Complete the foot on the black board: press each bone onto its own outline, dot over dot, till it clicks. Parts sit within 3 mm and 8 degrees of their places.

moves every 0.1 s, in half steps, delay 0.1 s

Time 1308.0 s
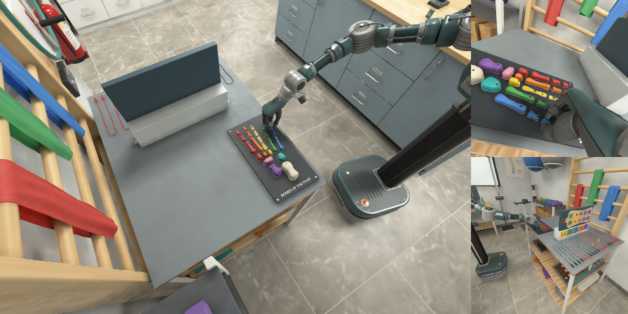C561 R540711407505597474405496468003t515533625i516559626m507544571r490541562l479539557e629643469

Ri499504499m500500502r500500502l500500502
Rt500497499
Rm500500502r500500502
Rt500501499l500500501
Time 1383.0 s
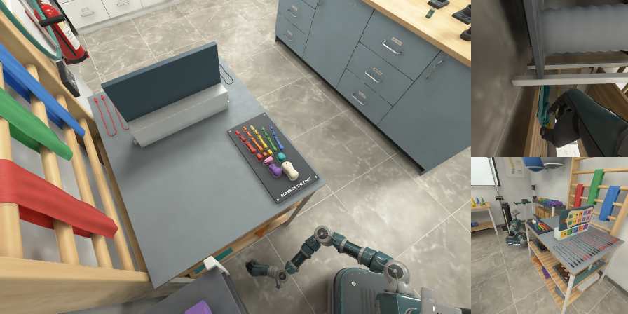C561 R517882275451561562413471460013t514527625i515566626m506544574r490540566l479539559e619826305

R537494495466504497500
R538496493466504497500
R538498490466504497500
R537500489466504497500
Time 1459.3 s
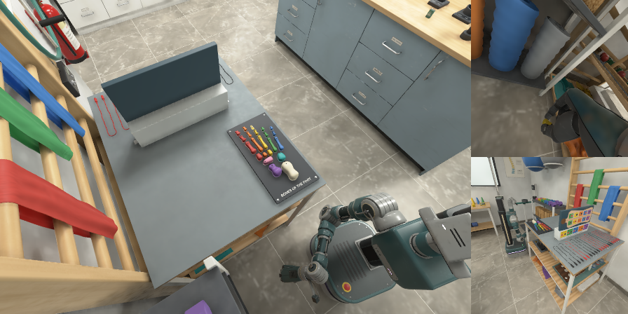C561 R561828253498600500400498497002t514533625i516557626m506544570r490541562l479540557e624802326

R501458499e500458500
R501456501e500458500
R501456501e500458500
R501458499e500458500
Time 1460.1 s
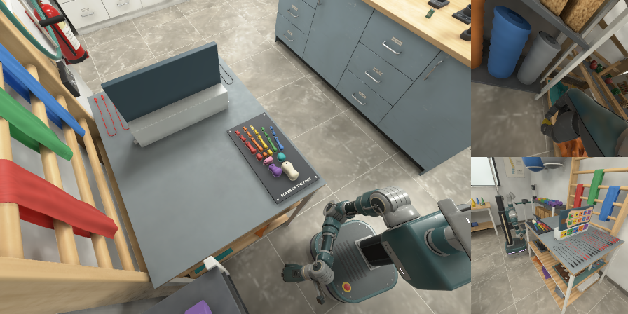C561 R561809253498600500400498497002t514533625i516557626m506544570r490541562l479540557e624781326

R501458499e500458500
R501460499e500458500
R501464499e500458503
R501474501e501462504
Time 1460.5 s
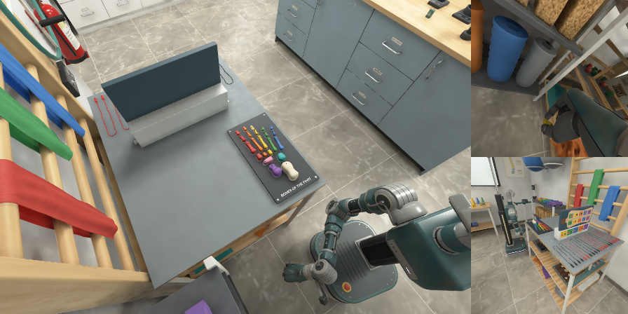C561 R561801253498600500400498497002t514533625i516557626m506544570r490541562l479540557e624774326

R501484501e503476503
hold
R501496499
hold
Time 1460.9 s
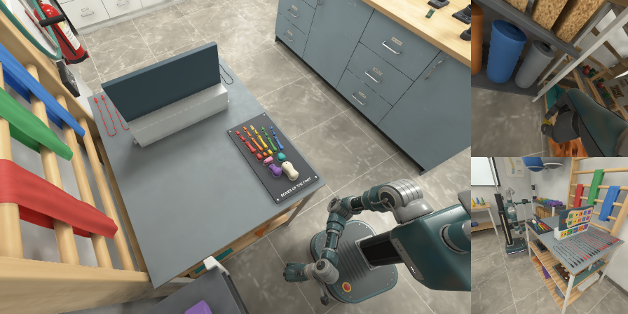C561 R561798254498600500400498497002t514533625i516557626m506544570r490541562l479540557e624769327

hold
hold
hold
R501494499
R501486499e499486499
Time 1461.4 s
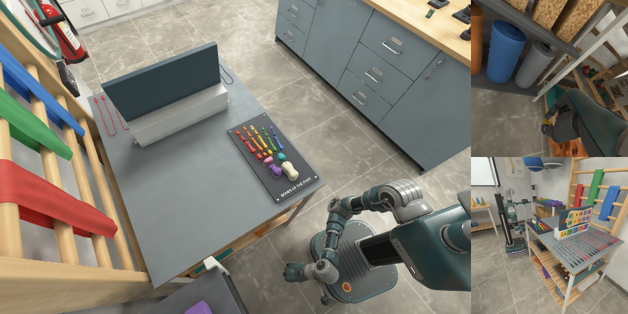C561 R561797254498600500400498497002t514533625i516557626m506544570r490541562l479540557e624769327

R501476499e500474500
R501466499e500464500
R501460501e500460500
R500452500e497458500
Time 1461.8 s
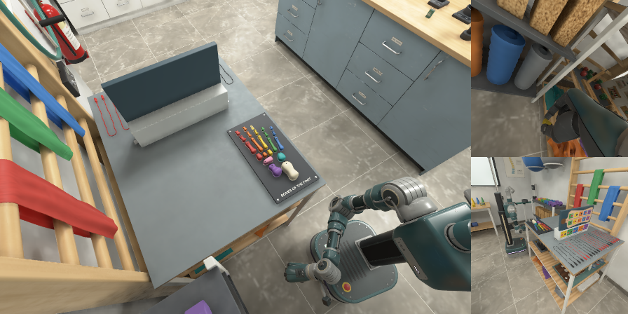C561 R561792253498600500400498497002t514533625i516557626m506544570r490541562l479540557e624765327

R501448499e496458499
R501452499e499458499
R501454499e500458500
R503456500e500458500
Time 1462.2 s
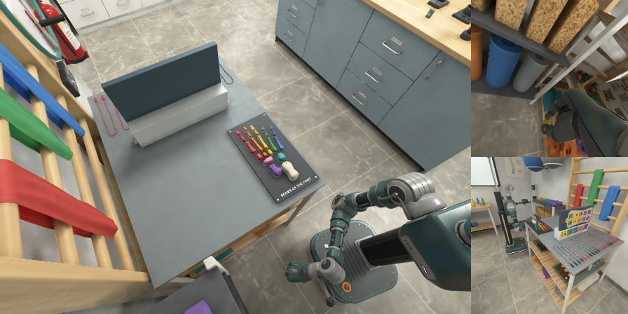C561 R560781254498600500400498497002t514533625i516557626m506544570r490541562l479540557e624755326

R501456499e500458500
R501460499e500458500
R500460500e500458500
R503460500e501458501
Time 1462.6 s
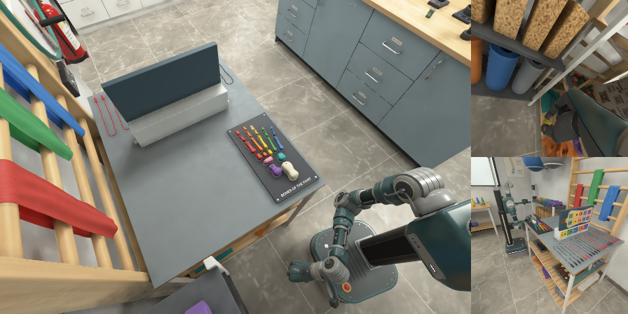C561 R561772253498600500400498497002t514533625i516557626m506544570r490541562l479540557e624746326

R503458500e500458500
R501458499e500458500
R500456500e500458500
R501456499e500458500
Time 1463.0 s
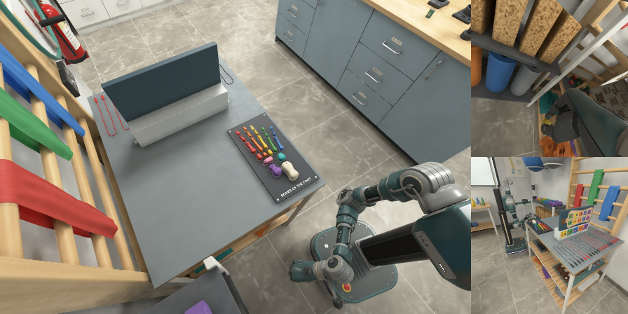C561 R561763254498600500400498497002t514533625i516557626m506544570r490541562l479540557e624737326

R501458499e500458500
R501460499e499458501
R501458499e499458501
R503456500e500458500
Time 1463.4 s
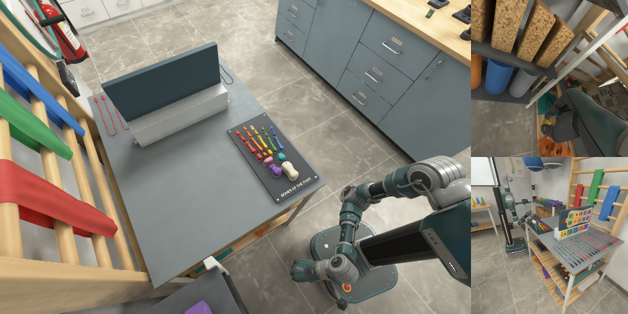C561 R560754254498600500400498497002t514533625i516557626m506544570r490541562l479540557e624728326

R503458500e500458500
R501460499e500458500
R501458499e500458500
R501456499e500458500
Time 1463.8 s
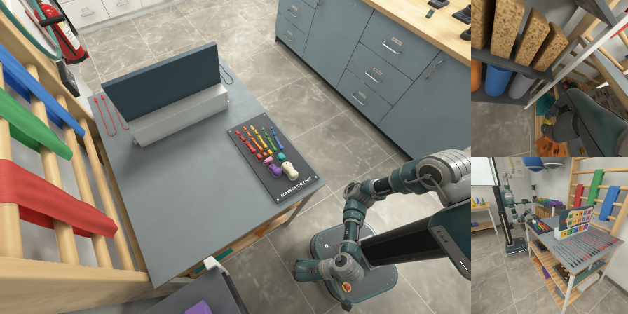C561 R560745254498600500400498497002t514533625i516557626m506544570r490541562l479540557e624719327

R503458500e500458500
R503462500e501458501
R501472499e503460503
R501482499e501472501
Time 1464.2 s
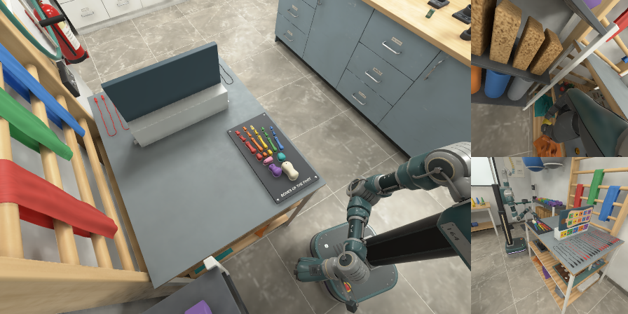C561 R561736254498600500400498497002t514533625i516557626m506544570r490541562l479540557e624710327

hold
hold
hold
R501496499
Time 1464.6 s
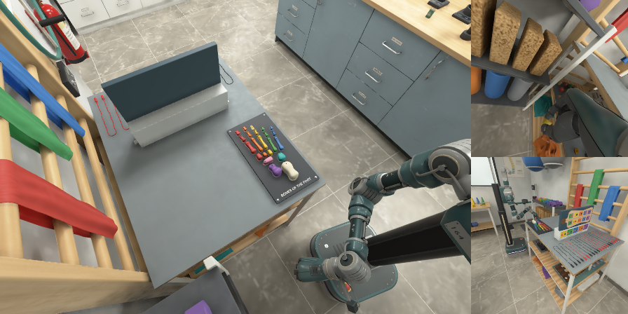C561 R561735254498600500400498497002t514533625i516557626m506544570r490541562l479540557e624706327

hold
R501496499
R500482508
R496464521500498500500
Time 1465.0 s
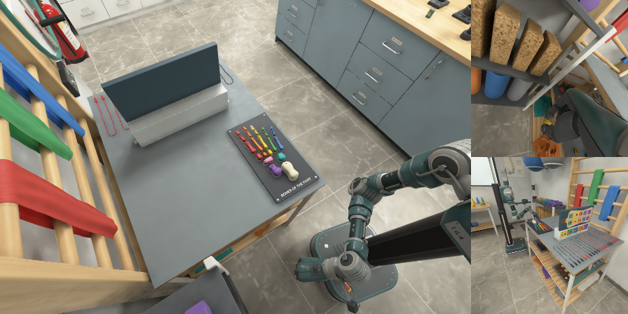C561 R560734254498600500400498497002t514533625i516557626m506544570r490541562l479540557e624707327

R493448535500496500500
R488438545500494500500
R488436551499494499500
R487438555499494499500e477482545
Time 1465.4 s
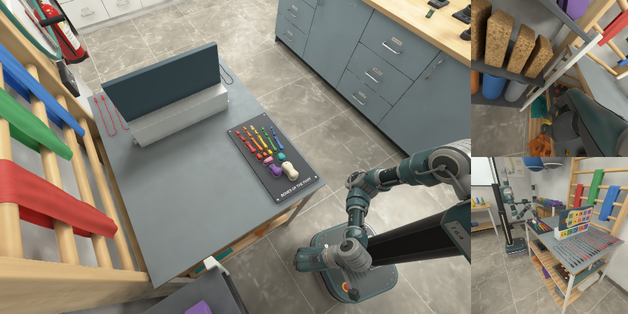C561 R558723262498600499400498494002t514533625i516557626m506544570r490541562l479540557e622705332

R487442558500494500500e477480548
R484444561500494500500e481478549
R484448564500496500500e486476551
R483452568500496500500
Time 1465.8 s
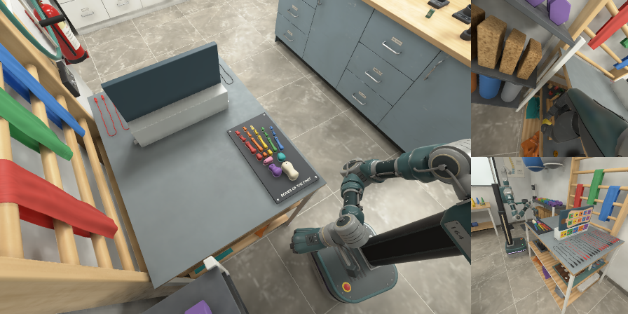C561 R554711275499600498401498489002t514533625i516557626m506544570r490541562l479540557e617701342

R483458571500494500500
R483462573500494500500
R483466573500494500500
R481470575500496500500
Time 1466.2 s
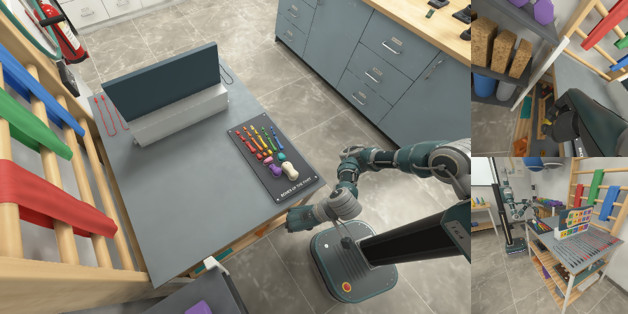C561 R549702293499600498401499485002t514533625i516557626m506544570r490541562l479540557e616693357

R481474575500496500500
R481478578500494500500
R481482578500494500500
R480484579500496500500
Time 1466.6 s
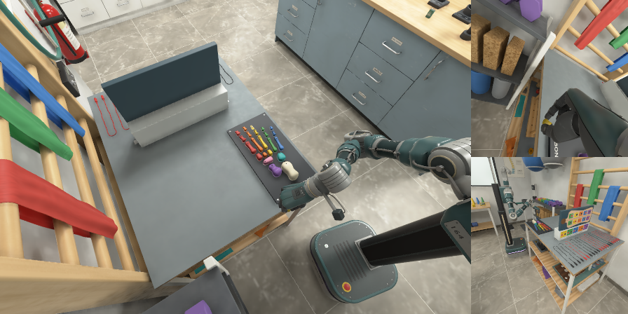C561 R545697308499600497402499481002t514533625i516557626m506544570r490541562l479540557e619687367

R480488579500496500500
R481492580500494500500
R481494580500494500500
R481496580500494500500
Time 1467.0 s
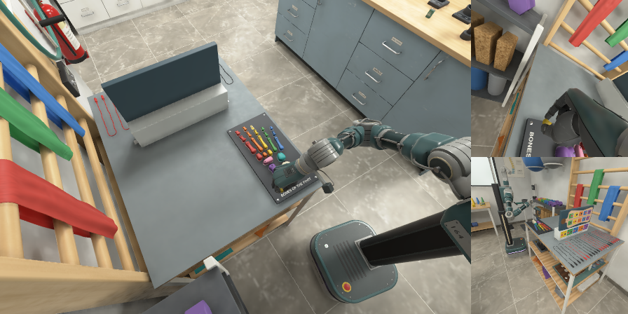C561 R540695325500600497403499477002t514533625i516557626m506544570r490541562l479540557e625681376

R481496580500496500500
R480498579500496500500
R480500579500494500500
R480500579500494500500
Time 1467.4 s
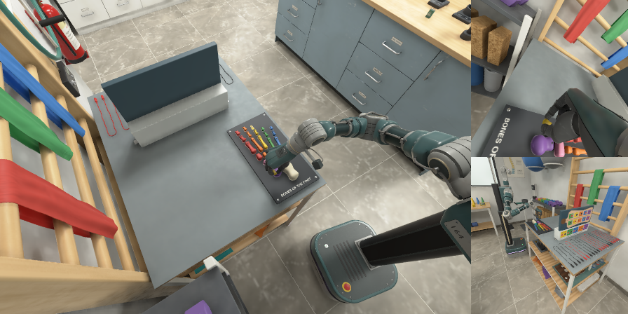C561 R535695343501600496404500474002t514533625i516557626m506544570r490541562l479540557e629677380

R481498580500496500500
R481498580500496500500
R481498580500494500500
R480498579500494500500
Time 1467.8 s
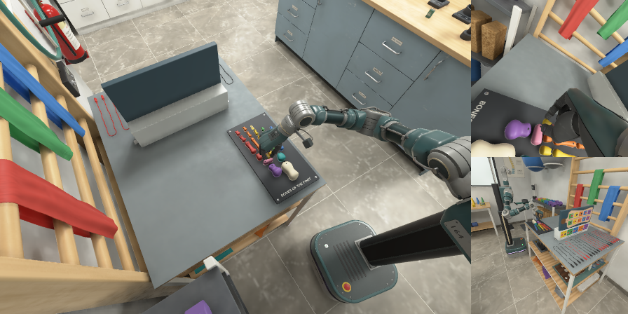C561 R531695361501600496405500470002t514533625i516557626m506544570r490541562l479540557e629673382

R480498579500494500500
R480498579
R481500580500496500500
R481500580500494500500
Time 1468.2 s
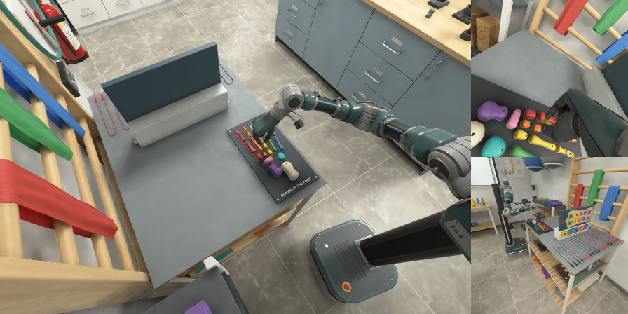C561 R526695378502600495406500466002t514533625i516557626m506544570r490541562l479540557e626669384

R480498579500494500500
R481498578500494500500
R481500578500494500500
R481500575500494500500
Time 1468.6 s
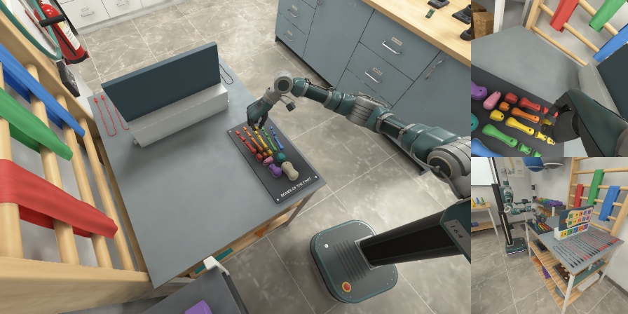C561 R520696398503600494408500461002t514533625i516557626m506544570r490541562l479540557e616661387

R485500565
R490498549501498501500
R497498525
R501498507
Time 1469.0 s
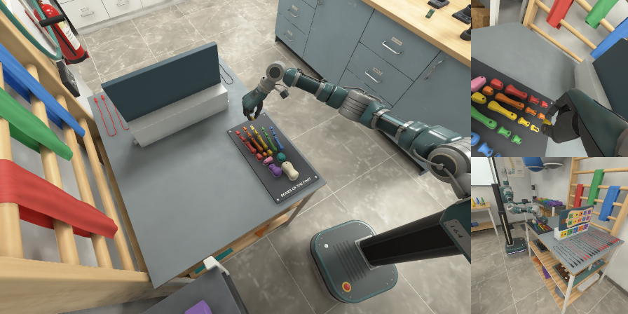C561 R517696409502600494409500459002t514533625i516557626m506544570r490541562l479540557e609655387

R504500499
hold
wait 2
R506496497
R509496494
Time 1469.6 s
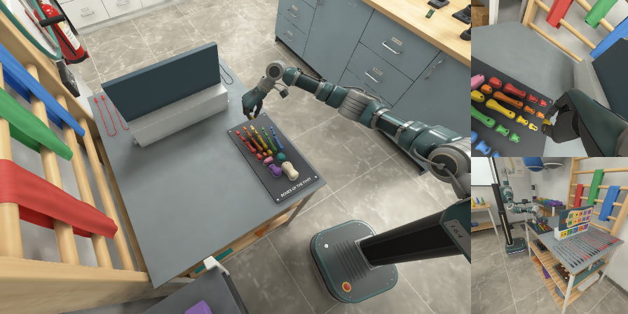C561 R517696409502600495409500459002t514533625i516557626m506544570r490541562l479540557e608655387

hold
hold
hold
R503520492
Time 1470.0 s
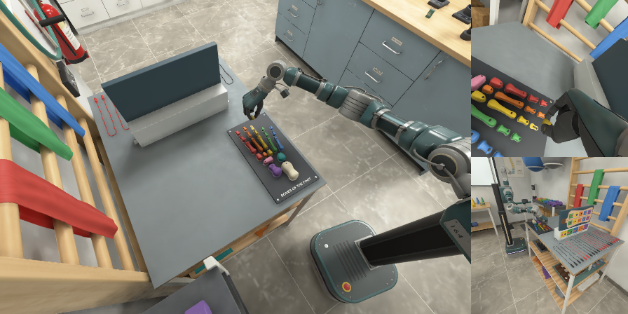C561 R517696409502600495409500459002t514533625i516557626m506544570r490541562l479540557e609655387

R504542487
R506550489
R504542493
R504526496
